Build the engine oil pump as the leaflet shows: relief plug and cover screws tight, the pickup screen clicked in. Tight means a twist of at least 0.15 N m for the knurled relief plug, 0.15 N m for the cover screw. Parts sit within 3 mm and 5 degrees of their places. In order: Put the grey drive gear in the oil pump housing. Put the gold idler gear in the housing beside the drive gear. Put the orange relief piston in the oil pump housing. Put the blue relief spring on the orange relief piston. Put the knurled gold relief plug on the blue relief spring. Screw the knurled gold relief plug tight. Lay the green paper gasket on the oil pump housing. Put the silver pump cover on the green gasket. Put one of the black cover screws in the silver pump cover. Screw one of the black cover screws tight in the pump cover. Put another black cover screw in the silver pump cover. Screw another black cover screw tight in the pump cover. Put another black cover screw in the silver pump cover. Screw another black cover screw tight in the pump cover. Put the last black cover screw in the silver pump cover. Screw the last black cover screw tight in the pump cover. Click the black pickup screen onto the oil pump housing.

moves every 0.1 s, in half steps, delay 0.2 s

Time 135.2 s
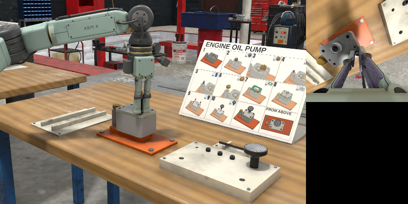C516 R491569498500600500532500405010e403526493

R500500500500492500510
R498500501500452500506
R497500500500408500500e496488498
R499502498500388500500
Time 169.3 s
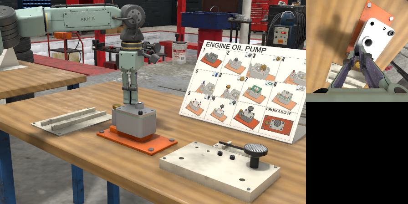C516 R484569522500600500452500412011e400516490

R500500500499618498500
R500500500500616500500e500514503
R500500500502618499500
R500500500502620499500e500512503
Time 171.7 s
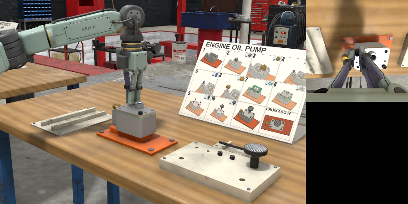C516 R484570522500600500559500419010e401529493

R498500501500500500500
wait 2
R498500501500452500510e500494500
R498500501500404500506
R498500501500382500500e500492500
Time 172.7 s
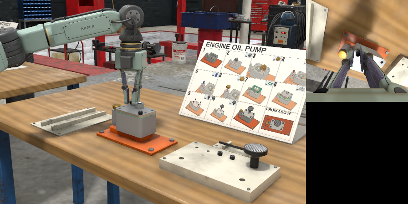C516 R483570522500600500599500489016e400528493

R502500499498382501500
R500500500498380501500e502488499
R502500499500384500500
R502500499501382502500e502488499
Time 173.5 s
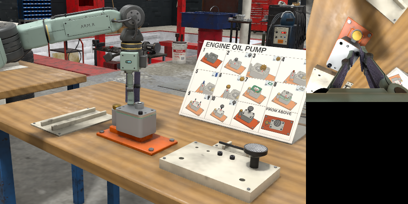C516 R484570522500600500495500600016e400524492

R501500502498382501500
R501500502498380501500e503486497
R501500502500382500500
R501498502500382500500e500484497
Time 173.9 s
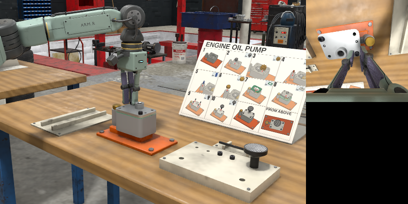C516 R484570522500600500420500560016e400522492

R500500500500384500500
R498500501498380501500e499484496
R498500501500380500500
R500500503500380500500e499482496
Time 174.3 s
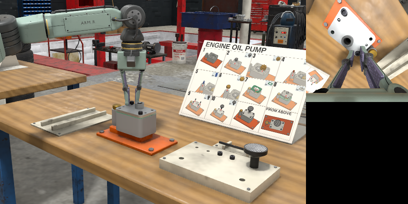C516 R484570522500600500402500479016e400519491

R500500500498380501500
R498500501498382501500e501480494
R498500501500392500500
R498498501500430500500
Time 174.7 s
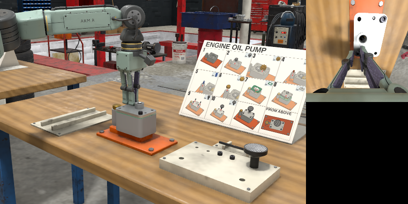C516 R484570522500600499453500412016e400515490

R500498500500472500500
hold
hold
R502500499500550500490
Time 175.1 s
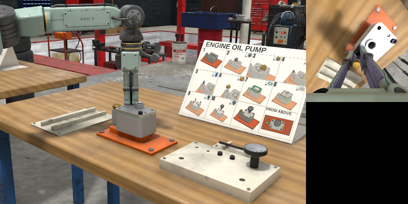C516 R484570523500600500494500400016e400514490

R500502497500598500500e501512504
R500502497500618500500
R500500500502618499500e498514504
R500500500502618499500
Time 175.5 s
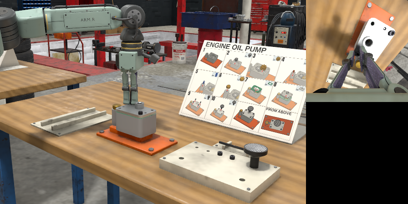C516 R484570522500600500451500413011e400516491

R500500500502618499500e501516504
R500500500500616500500
R500500500500620500500e503512503
R500500500499620498500
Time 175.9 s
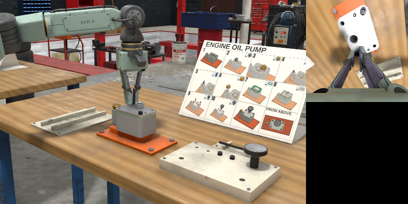C516 R484570522500600500402500480010e400520491

R500500500499620498500e498510501
R500500500502620499500
R500500500502620499500e498510501
R500500500502618499500
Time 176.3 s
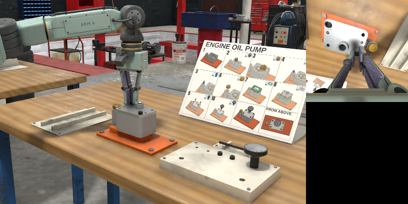C516 R484570522500600499422500563010e400523492

R500500500502618499500e498506501
R498500501500620500500
R498500501500620500500e501510502
R498500501500620497500
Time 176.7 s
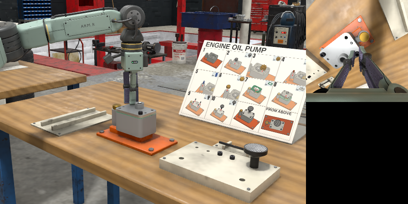C516 R484570522500600500497500600010e400525492

R498500501500618497500e496508501
R498500501500618500500
R498500501502618499500e501504502
R498500501502618499500
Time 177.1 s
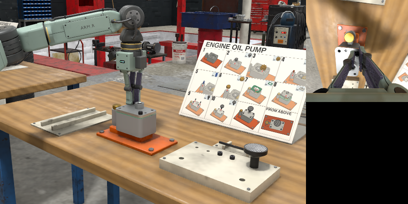C516 R484570522500600500575500566010e400527493

R498500501502618499500e501504502
R498500501500618500500
R500500503500616500500e499502498
R501500502502620499500
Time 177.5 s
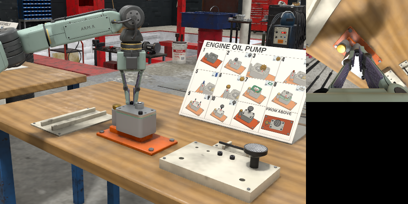C516 R484570522500600500599500486010e400529493

R501500502500610497500
R500500500499572498500e497500500
hold
R498500501500504500500
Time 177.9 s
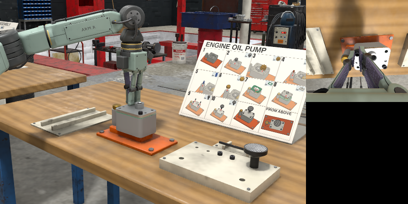C516 R484570522500600500558500418010e401529493

hold
hold
R498500501500450500510
R498500501501402502506
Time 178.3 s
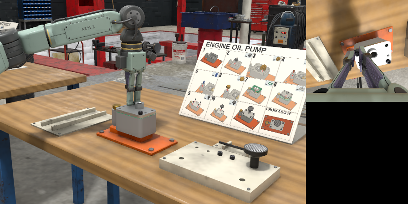C516 R484570522500600500554500416010e401529493

R498500501501384502500e500494500
R500500497500382500500
R499500498500382500500e497494500
R499500498498380501500e499490498
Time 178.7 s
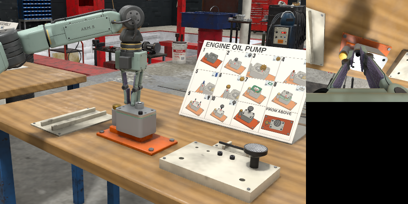C516 R484570522500600500597500476016e400529493

R502500499498380501500
R502500499500382500500e496492498
R502500499500382500500
R500500500498382501500e502490499
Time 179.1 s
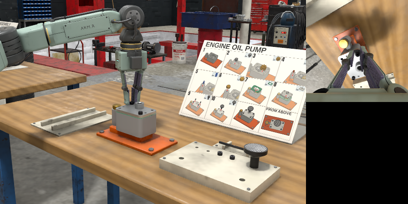C516 R484570522500600500580500560016e400527493

R502500499498382501500
R502500499500380500500e499488498
R502500499500384500500
R501500502498380501500e500488497
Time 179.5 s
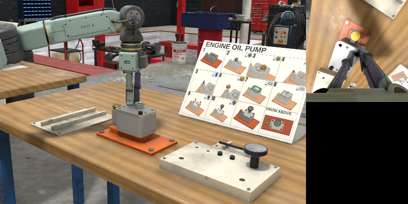C516 R484570522500600500506500600016e400525493

R501500502498380501500
R501498502501380502500e500486497
R500500500500382500500
R501500502498384501500e503486497
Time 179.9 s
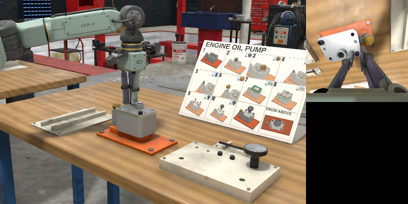C516 R484570522500600500427500568016e400523492

R501500502498382501500
R501498502500380500500e500484497
R498500501500380500500
R498500501500380500500e500484497
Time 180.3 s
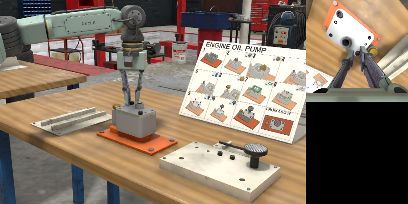C516 R484570522500600500401500489016e400520492

R498500501500382500500
R498500501498382501500e501480494
R498500501498382501500
R500500500500390500500
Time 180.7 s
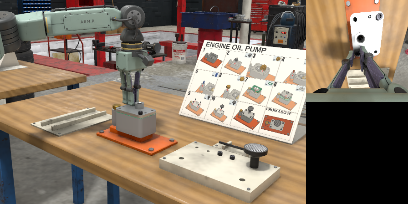C516 R484570522500600500445500416016e400517491

R500500500500430500500e497488497
R498500501500474500500
hold
hold
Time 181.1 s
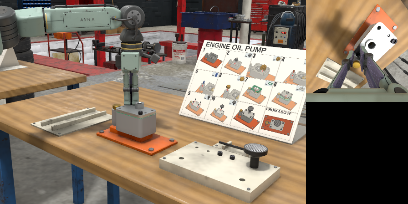C516 R484570522500600500495500400016e400514490

R502500499500550500490
R502500496500598500500e501516504
R502502499500616500500
R500500500502620499500e501516504
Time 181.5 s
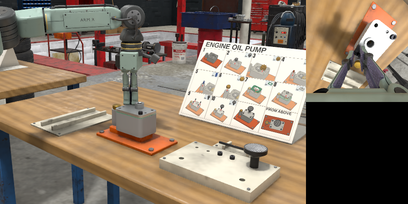C516 R484570522500600500462500408012e400516490

R500500500502620499500
R500500500502620499500e501514504
R500500500500620500500
R500500500500618500500e505510503
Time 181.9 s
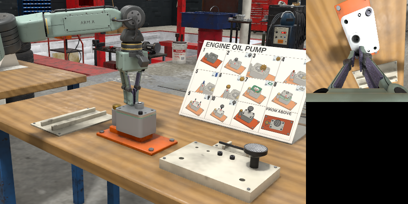C516 R484570522500600500405500470010e400520491

R500500500499618498500
R500500500499618498500e498510501
R500500500502618499500
R500500500502620499500e498510501
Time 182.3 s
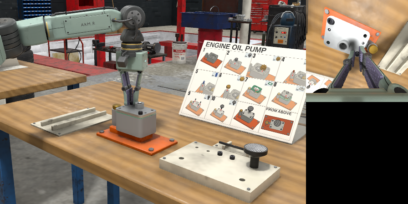C516 R484570522500600500415500553010e400522492

R500500500500618497500
R500500500500620500500e501508502
R500500500500618500500
R498500501502618499500e496508501
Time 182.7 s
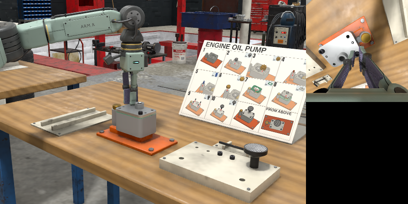C516 R484570522500600500487500599010e400525492

R498500501500618497500
R498500501499620498500e497504500
R498500501500618500500
R500500500502620499500
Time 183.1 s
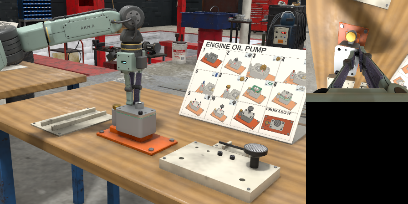C516 R484570522500600500566500575010e400527493

R500500500502620499500e501508502
R500500500502618499500
R498500501502620499500e501502502
R498500501500620500500
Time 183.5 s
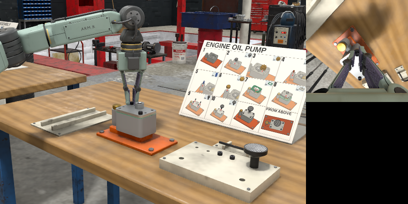C516 R484570522500600500600500497010e400529493

R498500501499620498500e497504500
R500500500499614498500
R500500500500572500500
R500500500500526500500
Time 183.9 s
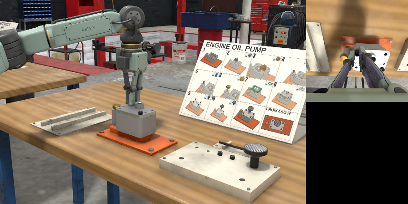C516 R484570522500600500563500422010e401530493

hold
hold
R498500501500450500510e497494500
R497500503500402500506
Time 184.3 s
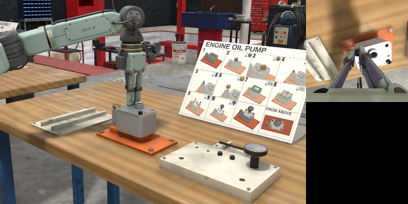C516 R484570522500600500553500415010e401530493

R498500501500382500500e497492500
R500500500498384501500
R500500497500380503500e502490499
R500500497501382502500
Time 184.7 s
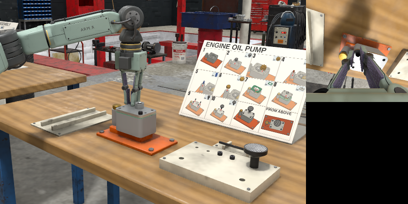C516 R483570522500600500597500477016e400529493

R500498497500382500500e493490498
R500500500500380500500
R500500500498382501500e499490498
R502500499498384501500
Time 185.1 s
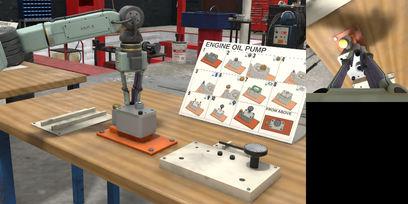C516 R484570522500600500580500560016e400527493

R502498499500382500500e499490498
R502500499500380500500
R500500500498382501500e502490499
R501500502498382501500
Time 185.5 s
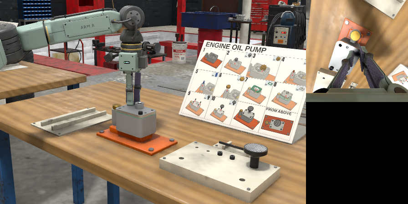C516 R484570522500600500506500600016e400526493

R501500502500380500500e502488499
R501500502500382500500
R501500502498380501500e499482496
R501500502498382501500
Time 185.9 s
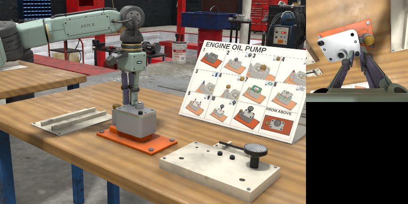C516 R484570522500600500427500568016e400524492

R501500502501382502500
R500500500500380500500e502488499
R500500500500380500500
R498498501498380501500e499484496
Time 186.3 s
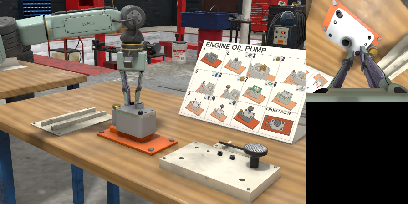C516 R484570522500600500401500489016e400521492

R498500501498380501500
R498500501500382500500e499482496
R498500501500380500500
R498498501500388500500e499482496
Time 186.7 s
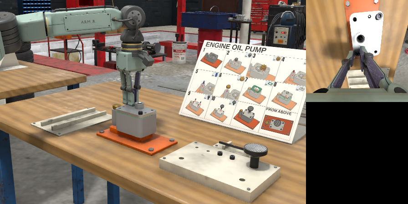C516 R484570522500600500444500417016e400517491

R500500500500430500500
R500500500
R500500500500496500500
hold
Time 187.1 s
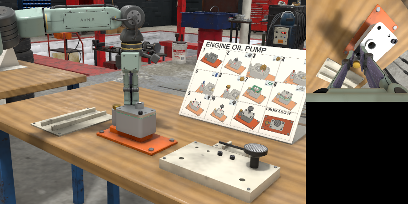C516 R484570522500600500494500400016e400515490

R500500500500508500484
R502500499500544500500
R502500499500582500500e500510503
R501500502500600500500
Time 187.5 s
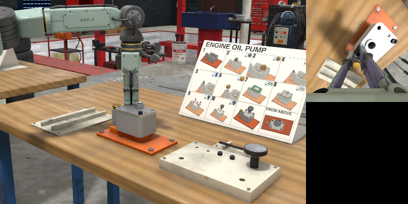C516 R484570522500600500482500402011e400516490

R500502500500604500500e500514503
R500502500502606499500
R500502500500604497500e498514504
R500502500499606498500
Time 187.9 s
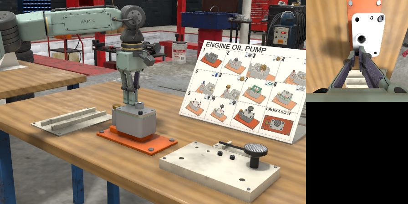C516 R484570522500600500420500440009e400519491

R500502500500606500500e503510503
R500502500500606500500
R500502500502606499500
R500502500502606499500e498510501
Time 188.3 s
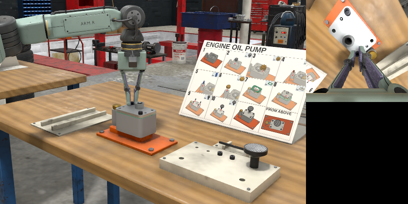C516 R484570522500600500401500512009e400521492

R500502500502604499500
R500502500500604500500e501508502
R500502500500602500500
R500502500500592500500
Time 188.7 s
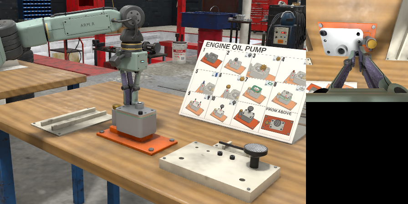C516 R484570522500600500437500577009e400524492

R500502500502578499500e497502500
R500502500502572499500
R498502501500568500500
R498502501500568500500
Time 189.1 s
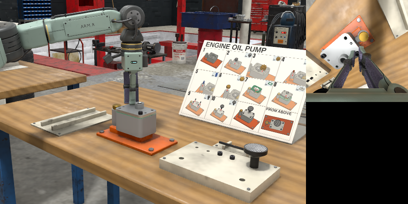C516 R484570522500600500493500600008e400525492

R498502501500570500500e501506502
R500502500500570500500
R500502500500568500500
R498504501500568500500e497504500
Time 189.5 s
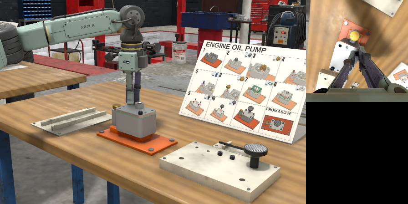C516 R484570522500600500542500591008e400526493

R498504501500568500500
R498504501500568500500
R500504500500570500500e501506502
R500504500500570500500
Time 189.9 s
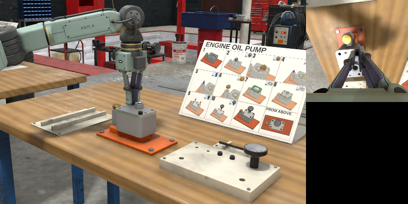C516 R484570522500600500581500559008e400528493

R498504501500568500500e497502500
R498504501500568500500
R498504501500568500500
R500504500500568500500e504504502
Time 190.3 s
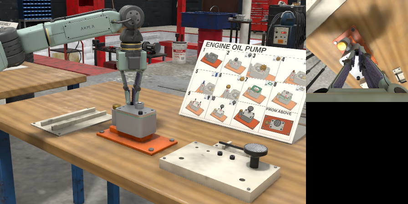C516 R484570522500600500599500512008e400528493

R500504500500570500500
R500504500500568500500
R500504500500570500500e500502500
R500504500500570500500
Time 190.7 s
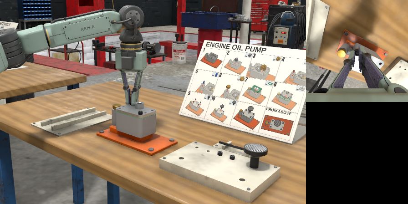C516 R484570522500600500593500463008e400529493

R500504500500566500500
R500504500500542500500
hold
R500500500500494500500
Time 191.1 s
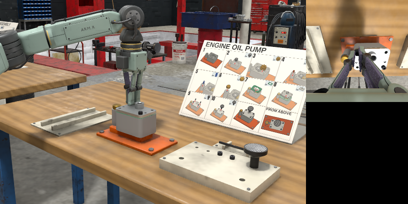C516 R484570522501600500569500428008e400530493

hold
hold
hold
hold
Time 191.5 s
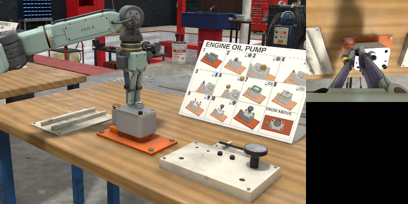C516 R484570522501600500571500429008e400530493

R500500500500498500510
R500500500500498500508
hold
hold
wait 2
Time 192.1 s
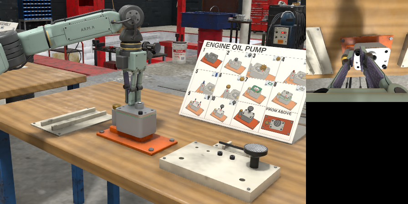C516 R484570522501600500571500430017e400530493

R500480500e503474497
R505460496500496500500e505454493
R522450480500476500500e518450490
R542458463500452500500e534462491
